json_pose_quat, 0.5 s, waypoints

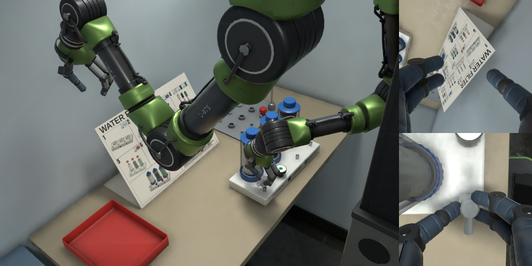R 284 -88 893, -2 -23 -97, -100 -7 3, 10, tips 0 -12 144, 12 15 146, -12 16 146. L 611 225 1258, 4 -21 -98, 90 43 -6, 49, tips 0 34 146, 12 -33 146, -12 -32 147. Base. Camera -221 696 1774, 56 -57 -60, -75 -66 -6
{"right": {"position": [0.284, -0.088, 0.893], "rotation": [0.089, 0.729, -0.675, 0.071], "gripper": 0.010, "thumb": [0.000, -0.012, 0.144], "index": [0.012, 0.015, 0.146], "middle": [-0.012, 0.016, 0.146]}, "left": {"position": [0.611, 0.225, 1.258], "rotation": [0.072, 0.528, 0.842, -0.080], "gripper": 0.049, "thumb": [0.000, 0.034, 0.146], "index": [0.012, -0.033, 0.146], "middle": [-0.012, -0.032, 0.147]}, "base": [0.000, 0.000, 0.000]}

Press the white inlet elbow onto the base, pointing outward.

{"right": {"position": [0.281, -0.089, 0.874], "rotation": [0.107, 0.730, -0.672, 0.058], "gripper": 0.000, "thumb": [0.000, 0.013, 0.131], "index": [0.012, -0.007, 0.135], "middle": [-0.012, -0.008, 0.134]}, "left": {"position": [0.611, 0.226, 1.258], "gripper": 0.050, "index": [0.012, -0.033, 0.147], "middle": [-0.012, -0.033, 0.147]}}
